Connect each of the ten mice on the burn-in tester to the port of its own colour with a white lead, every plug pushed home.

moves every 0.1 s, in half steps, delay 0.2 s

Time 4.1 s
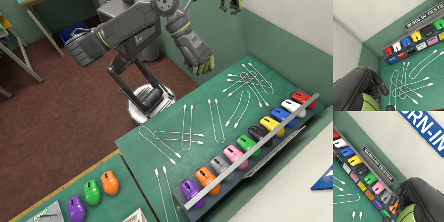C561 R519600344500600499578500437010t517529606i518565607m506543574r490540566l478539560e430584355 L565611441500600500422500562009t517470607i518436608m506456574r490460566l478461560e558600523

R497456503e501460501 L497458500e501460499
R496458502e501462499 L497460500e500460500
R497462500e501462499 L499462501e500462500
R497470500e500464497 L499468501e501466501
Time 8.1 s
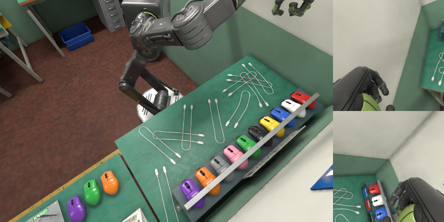C561 R597586387500600500599500483010t517529606i518565607m506543574r490540566l478539560e514568352 L591598493500600500401500516009t517470607i518436608m506456574r490460566l478461560e544584562

R497498500 L511526475496502499500e519526488
L515532471494502497500e519528488
L517538467494502497500e519532488
L515542462491504498500e522538482
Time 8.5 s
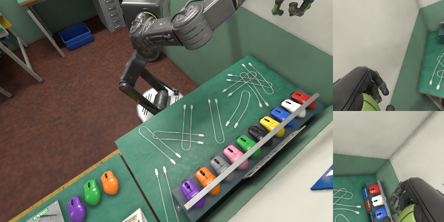C561 R596586387500600500599500483010t517529606i518565607m506543574r490540566l478539560e514568352 L594603488501600497402502517009t517470607i518436608m506456574r490460566l478461560e548589560

L513548458490504496500e522546482
L513550455490504496500e522552482
L511554451487504496500e520558480
L509558449484504497500e517564481
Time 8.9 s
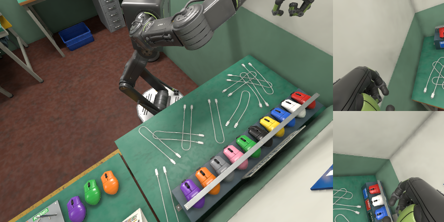C561 R597586387500600500599500483010t517529606i518565607m506543574r490540566l478539560e513568352 L598613479503600491402505520009t517470607i518436608m506456574r490460566l478461560e552597557

L504562447483504498500e513570479
L500564446482504500500e510574477
L496564445479502500500e504582477
L491564447476502500500e496588480
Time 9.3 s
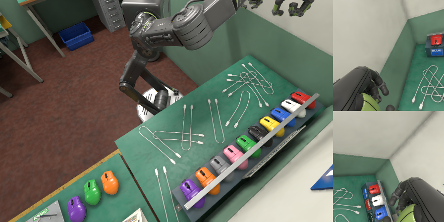C561 R597586387500600500599500483010t517529606i518565607m506543574r490540566l478539560e513568352 L601627467504598479403509522009t517470607i518436608m506456574r490460566l478461560e556610552

L487562448475502501500e490588478
L485560451473500500500e482588481
L482560454472498502500e473592482
L478556459470496503500e465594479
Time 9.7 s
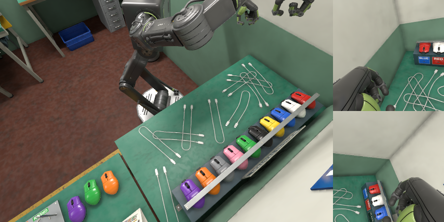C561 R597586387500600500599500483010t517529606i518565607m506543574r490540566l478539560e513568352 L599641455503592462403512522009t517470607i518436608m506456574r490460566l478461560e555629548

L474554463470494503500e456592480
L473550470470492503500e449588482
L473548476472490504500e441586482
L474546484472488504500e432580482
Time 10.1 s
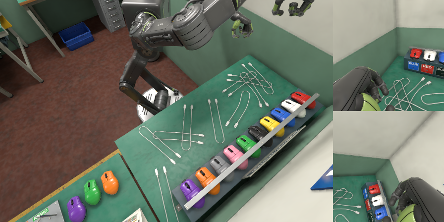C561 R596586387500600500599500483010t517529606i518565607m506543574r490540566l478539560e513568352 L595653445503582442402514516009t517470607i518436608m506456574r490460566l478461560e548649543

L473544492472486504500e427574486
L472542499475484504500e421568486
L473540506476482506500e417560485
L475538513478482504500e414552488
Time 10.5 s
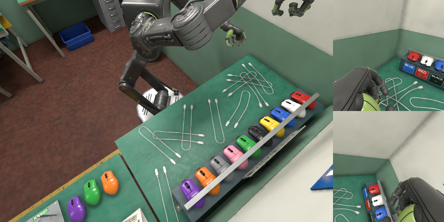C561 R596586387500600500599500483010t517529606i518565607m506543574r490540566l478539560e513568352 L590662441505570428401513505009t517470607i518436608m506456574r490460566l478461560e533666540

L474538517480482504500e413544489
L474536520483482504500e414536488
L474534525486480504500e416530489
L475534528489480503500e417524490
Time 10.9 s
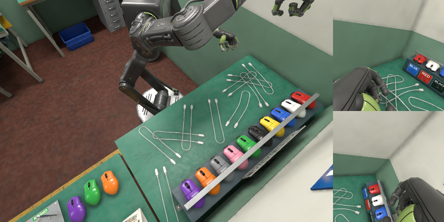C561 R596586387500600500599500483010t517529606i518565607m506543574r490540566l478539560e514568352 L585671444515556418401508488009t517470607i518436608m506456574r490460566l478461560e514678538

L475532531490482505500e420516490
L475530531492484503500
L475528531493484502500
L476526530496486502500
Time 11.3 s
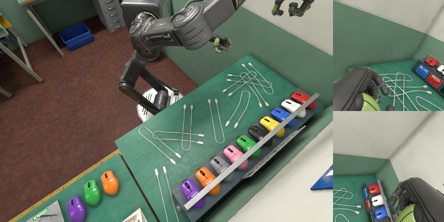C561 R596586387500600500599500483010t517529606i518565607m506543574r490540566l478539560e514568352 L580678450525549417404504473009t517470607i518436608m506456574r490460566l478461560e496683536

L477522528497486503500
L479520527497488503500
L481516524499490501500
L483514519500492500500
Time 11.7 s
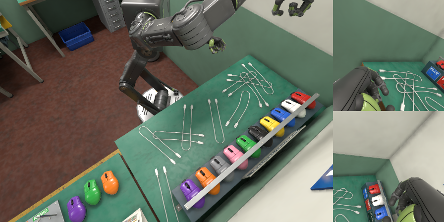C561 R596586387500600500599500483010t517529606i518565607m506543574r490540566l478539560e514568352 L576684456533547418407501463009t517470607i518436608m506456574r490460566l478461560e481684535

L485510516500494500500
L489508512500496500500
L493504507500496500500
hold
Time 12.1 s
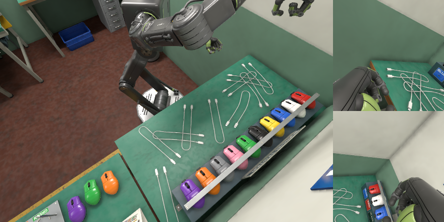C561 R596586387500600500599500483010t517529606i518565607m506543574r490540566l478539560e514568352 L573687460537547420409500458009t517470607i518436608m506456574r490460566l478461560e473683534

hold
L499498501
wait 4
R499498504
R500498508504498498500
R504500514510498498500
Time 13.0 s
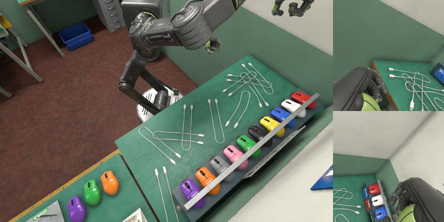C561 R596586387500600500599500483010t517529606i518565607m506543574r490540566l478539560e514568352 L572688461539547421410500457009t517470607i518436608m506456574r490460566l478461560e471683533

R504500520515498495500
R506500527521496495500
R509498532527494494500e511526491
R510494536531494493500e512530489
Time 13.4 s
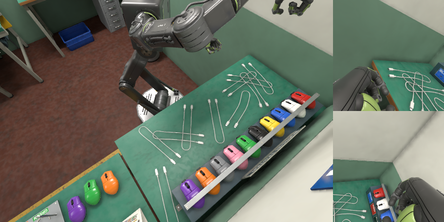C561 R598586390503600509599498485010t517529606i518565607m506543574r490540566l478539560e514569351 L572688461538547421410500457009t517470607i518436608m506456574r490460566l478461560e471683533

R511492539536494492500e509532487
R509486543542494492500e508536485
R508480542546496490500e508540485
R506470538552498490500e505544483
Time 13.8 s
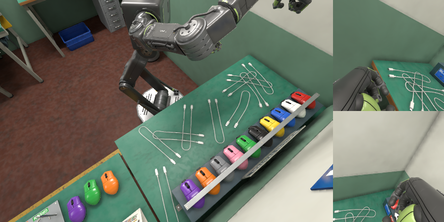C561 R601585399507594533599497489010t517529606i518565607m506543574r490540566l478539560e516575349 L572688461539547421410500457009t517470607i518436608m506456574r490460566l478461560e471683533

R505460531559498491500e503548481
R504450522563498492500e500552482
R502442510567500491500e500558482
R499434499573502493500e496560480
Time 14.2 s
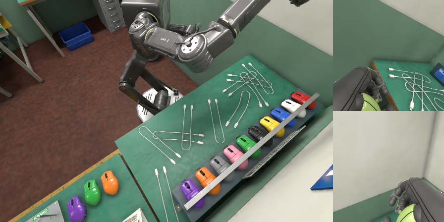C561 R603578408511572568599494490010t517529606i518565607m506543574r490540566l478539560e517585345 L572688461539547421410500457009t517470607i518436608m506456574r490460566l478461560e471683533

R495430493582502498500e496562483
R494432500592500508500e501564490
R492444515599494521500e507566498
R492458527601484534500e515566508 Le500502500
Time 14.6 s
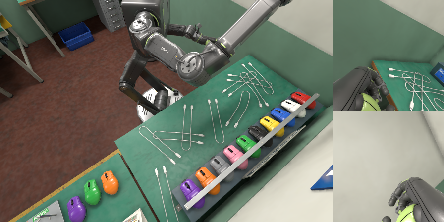C561 R603562409514522596599499486010t517529606i518565607m506543574r490540566l478539560e517597341 L572688461539547421410500457009t517470607i518436608m506456574r490460566l478461560e471683533

R492472533597478541500e521562516
R494480527597472547500e518566519
R496488513599468551500e514568520
R500498497601466555500e510570522
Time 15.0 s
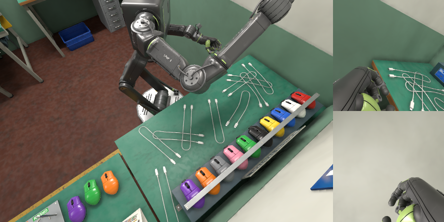C561 R601551413506452588595529509010t517529606i518565607m506543574r490540566l478539560e519611342 L572688461538547421410500457009t517470607i518436608m506456574r490460566l478461560e471683533

R505510483604462558500
R511524472607460558500
R514538464607458558500
R516554458609456558500
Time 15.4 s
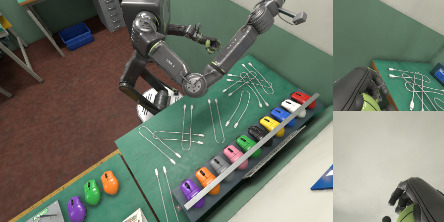C561 R603550409521408533569538562010t517529606i518565607m506543574r490540566l478539560e521625347 L572688461539547421410500457009t517470607i518436608m506456574r490460566l478461560e470682533

R516568455611458556500e489576530
R515584457611460553500e482570527
R510596458615460552500e476572532
R506606460616462547500e471572536
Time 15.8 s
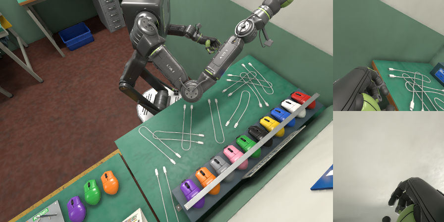C561 R608564397561426472534492594010t517529606i518565607m506543574r490540566l478539560e520642353 L572688461538547421410500457009t517470607i518436608m506456574r490460566l478461560e470683533

R501616457616470545500e464570535
R492624449618478542500e457568534
R478630432620490537500e447566533
R465634413618502533500e437564532
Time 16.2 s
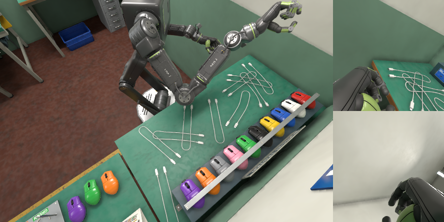C561 R611591386588491454526428564010t517529606i518565607m506543574r490540566l478539560e513657359 L572688461538547421410500457009t517470607i518436608m506456574r490460566l478461560e471683533

R451634399613512529500e429558531
R438634399606522525500e426550528
R427628405596530522500e426542525
R414622413586534518500e425536524
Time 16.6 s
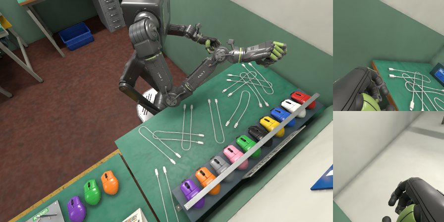C561 R604619370585543468544410497010t517529606i518565607m506543574r490540566l478539560e499671366 L572688461538547421410500457009t517470607i518436608m506456574r490460566l478461560e471683533

R405612417575538516500e423528523
R399600423562542515500e426520520
R396588431552542514500e430514515
R392578435543542515500e431510514
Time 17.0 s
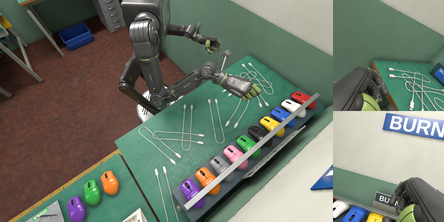C561 R583651349570571490544446429010t517529606i518565607m506543574r490540566l478539560e481679371 L572688461538547421410500457009t517470607i518436608m506456574r490460566l478461560e471683533

R393566442536540514500e437504511
R398554449530538511500e438500509
R401544457525536511500e444496509
R409536464520534510500e451494507
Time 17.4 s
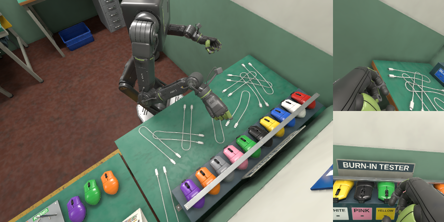C561 R559668335561579495522477405010t517529606i518565607m506543574r490540566l478539560e465681374 L572688461538547421410500457009t517470607i518436608m506456574r490460566l478461560e471683533

R418530472516530509500e456494507
R427524477515528508500e461494505
R435516482510524507500e468494503
R445512486509520505500e473494503
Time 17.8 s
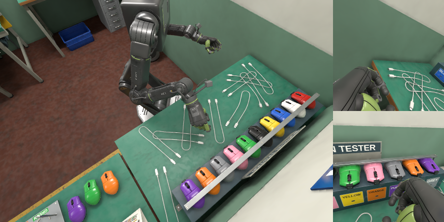C561 R539677328554584494499493400010t517529606i518565607m506543574r490540566l478539560e453681376 L572688461539547421410500457009t517470607i518436608m506456574r490460566l478461560e471683533

R456508490507516504500e479494503
R467504492504512504500e485494502
R480504495503508503500e490496502
R492502500
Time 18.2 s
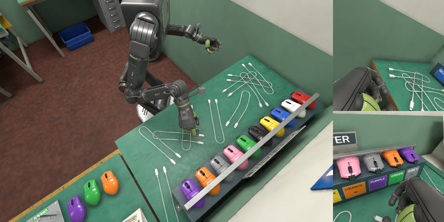C561 R528680324551586492485499401010t517529606i518565607m506543574r490540566l478539560e446679377 L572688461539547421410500457009t517470607i518436608m506456574r490460566l478461560e471683533

R499498501
R501496501499500501500
hold
hold
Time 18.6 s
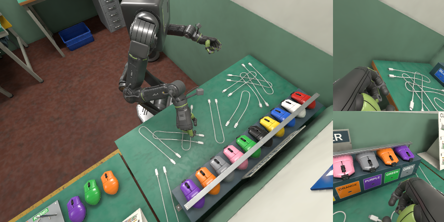C561 R526680324550586491482500402010t517529606i518565607m506543574r490540566l478539560e445679378 L572688461539547421410501457009t517470607i518436608m506456574r490460566l478461560e471683533

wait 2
R503498503
hold
R503498503
hold
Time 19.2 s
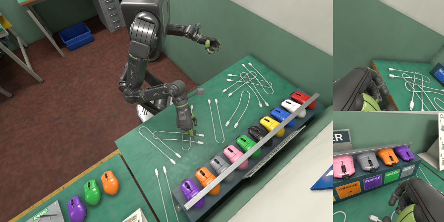C561 R526680324549587491483500402010t517529606i518565607m506543574r490540566l478539560e445679377 L572688461539547421410500457009t517470607i518436608m506456574r490460566l478461560e471683533

hold
R508522494
R514548488500498500500
R518568483
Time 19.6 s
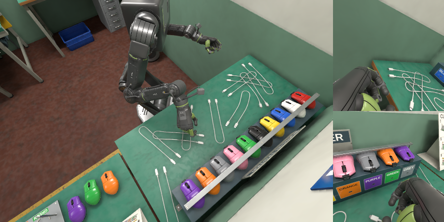C561 R526680324549587491483500402010t517529606i518565607m506543574r490540566l478539560e445679377 L572688461539547421410500457009t517470607i518436608m506456574r490460566l478461560e471683533

R518578483e495504517
R514576488
R507566495
R501550499
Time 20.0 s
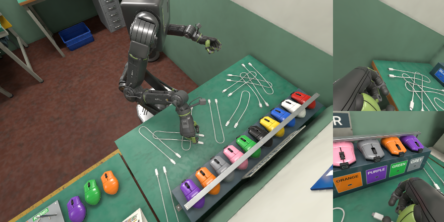C561 R530696320549587492484500401010t517529606i518565607m506543574r490540566l478539560e445680381 L572688461539547421410500457009t517470607i518436608m506456574r490460566l478461560e471683533

R499534501500500500500
R500518503
hold
hold
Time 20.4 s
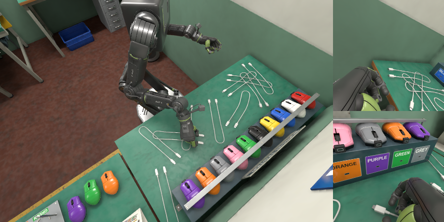C561 R531706320549587492484500401010t517529606i518565607m506543574r490540566l478539560e444681385 L572688461539547421410500457009t517470607i518436608m506456574r490460566l478461560e471683533

hold
R507506493t499496500i499504500
R513516485
R513520485
R509518490t500499500
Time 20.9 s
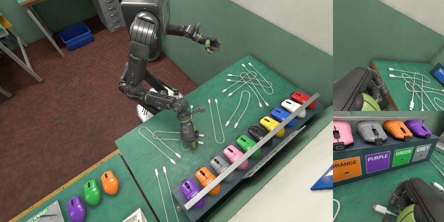C561 R532708319549587492484500401013t517527606i517567607m506543574r490540566l478539560e445681385 L572688461539547421410501457009t517470607i518436608m506456574r490460566l478461560e471683533

R507518495
R503516500
R500514503
Rt500499501
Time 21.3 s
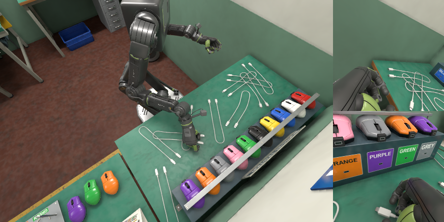C561 R533711316550586492484500401015t517525606i517569608m506543574r490540566l478539560e447682384 L572688461539547421410500457009t517470607i518436608m506456574r490460566l478461560e471683533

hold
hold
R504508504t498499501e497500500
R503504505t499504501i501495500
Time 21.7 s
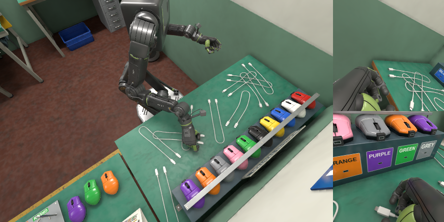C561 R533712316550586492484501401015t518525606i517569608m506543574r490540566l478539560e447682384 L572688461539547420410501457009t517470607i518436608m506456574r490460566l478461560e471683533

hold
hold
Rt500503500i500495500
Ri500495500
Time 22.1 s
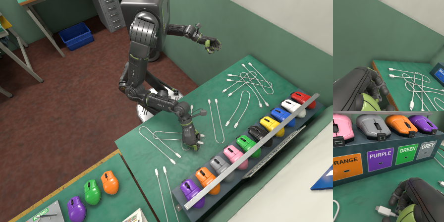C561 R533711317550586492484501401011t518528606i518565608m506543574r490540566l478539560e447681383 L572688461539547421410500457009t517470607i518436608m506456574r490460566l478461560e471683533

Rt500503500i500495500
Rt500503500i501495500
R501504501t500504500i501495500
Rt500504500i501495500
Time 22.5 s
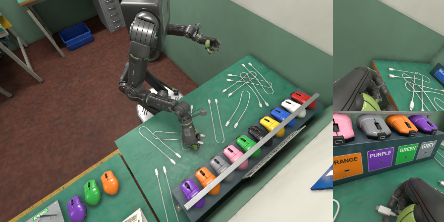C561 R533712317550586492484501401006t518530606i518560608m506543574r490540566l478539560e447681383 L572688461539547421410501457009t517470607i518436608m506456574r490460566l478461560e471683533

Rt500502500i500499500
Rt500504497i501496497m500500499r500500499l501500499
Rt501509495i502491494m500500497r500500497l501500497
Rt501515492i503486491
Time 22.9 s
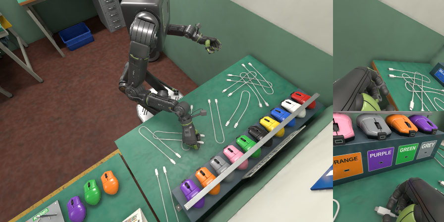C561 R533712317550587492484500401002t518532607i519557609m506543574r490540566l478539560e447681383 L572688461539547421410501457009t517470607i518436608m506456574r490460566l478461560e471683533

Rt501514493m500500497r500500497l501500497
Rm500500497r500500497l501500497
Rm500500497
Rm500500497r500500497l500500498
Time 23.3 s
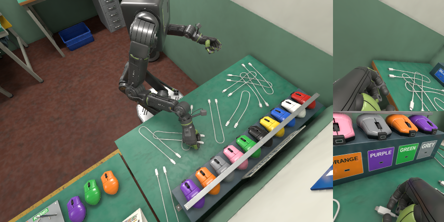C561 R533712317549587492484500401002t518533606i518557608m506543571r490540562l479539557e447681384 L572688461539547421410500457009t517470607i518436608m506456574r490460566l478461560e471683533

R500500503m500500497r500501497l500500498
R500488503
R501474501500504500500m500500497r500501498l500501498
R513458504499520499500
R525450511499540499500t501514492m500501498r500501498
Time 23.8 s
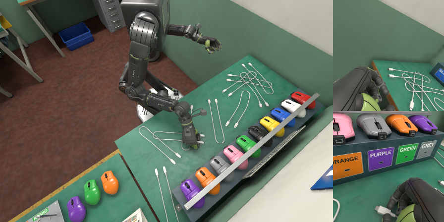C561 R533712317549587492484500401002t518533607i518557608m506543567r490540559l479539554e447681384 L572688461539547421410500457009t517470607i518436608m506456574r490460566l478461560e471683533

R535454518499554499500e596520513
R539466519499562499500m500501498l500501499e600510496
R540472515499566499500e605500484
R542476510499564499500m500501499r499501499l500501499e611492490
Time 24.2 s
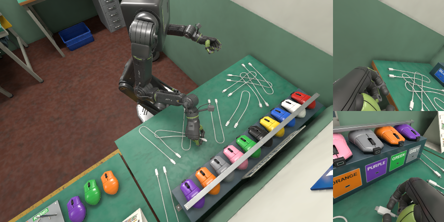C561 R536703318548586482464500407002t518533607i518557608m506544564r490541557l479540552e461685387 L572688461539547421410501457009t517470607i518436608m506456574r490460566l478461560e471683533

R544494493497550500500
R543518479497532500500
R531524474499514499500
R517522478
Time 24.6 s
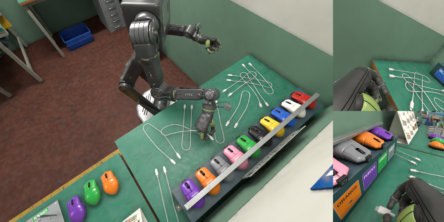C561 R546698319534585459423500436002t518533607i518557608m506545563r490542556l478541551e483684385 L572688461539547421410500457009t517470607i518436608m506456574r490460566l478461560e471683533

R506512487
R501500496500500500500
R499496501
hold
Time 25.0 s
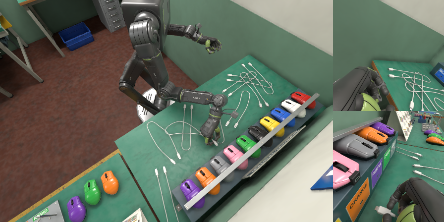C561 R551703314531585457419500441002t518533607i518557608m506545563r490542556l478541551e490682384 L572688461539547421410500457009t517470607i518436608m506456574r490460566l478461560e471683533

hold
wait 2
R496498502
hold
R499498501
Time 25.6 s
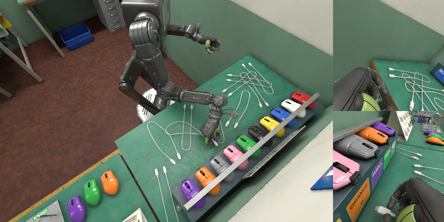C561 R551703314531585457419500441002t518533607i518557608m506545563r490542556l478541551e490682384 L572688461539547421410500457009t517470607i518436608m506456574r490460566l478461560e471683533

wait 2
R509496487501498501500
R517494472503496503500
R517494472501496501500
R515496481
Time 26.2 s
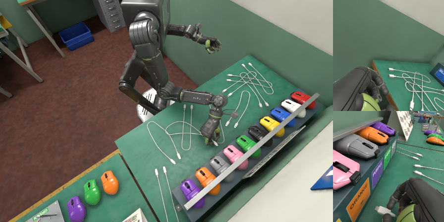C561 R551703313531585458419500441002t518533607i518557608m506545563r490542556l478541551e491682383 L572688461539547421410500457009t517470607i518436608m506456574r490460566l478461560e471683533

R508498488
R505496494
R504496496
R505496494
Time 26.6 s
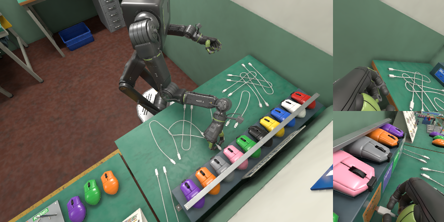C561 R554703308531586459420500439002t518533607i518557608m506545563r490542556l478541551e494679380 L572688461539547421410500457009t517470607i518436608m506456574r490460566l478461560e471683533

R504498496
hold
hold
hold
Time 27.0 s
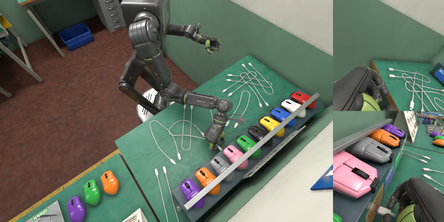C561 R555703307531586459420500440002t518534606i518557608m506545563r490542556l478541551e495679379 L572688461539547421410500457009t517470607i518436608m506456574r490460566l478461560e471683533

hold
R503496500503502500500t502517490i504483489
R504496498506508503500t503525483i506475481m500500501r500500501
R508496497503512503500t504528479i507473477r500501500
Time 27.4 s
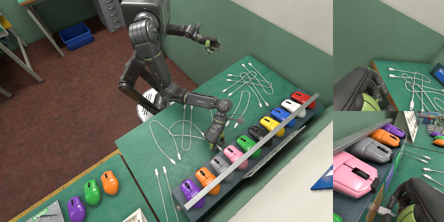C561 R555703307531586459420500440002t518534607i518557608m506545563r490542556l478541551e495679379 L572688461539547421410500457009t517470607i518436608m506456574r490460566l478461560e471683533

R511496494500516500500t504529478i507472476
R514496491499514499500
R516498488500512500500t505528479m500500499
R515498486500508500500t506527480i508470474
